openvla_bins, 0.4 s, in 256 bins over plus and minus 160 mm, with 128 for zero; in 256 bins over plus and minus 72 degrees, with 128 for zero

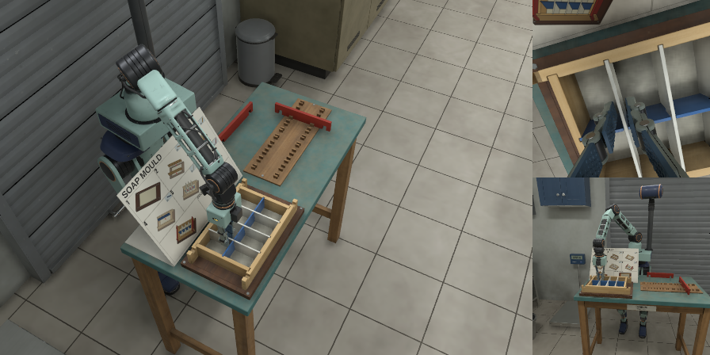R -119 184 1595, 0 65 76, 48 -67 57, 17. Base. Camera 1395, -1 -65 -76

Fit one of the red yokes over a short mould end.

128 125 124 128 128 128 31 128 128 128
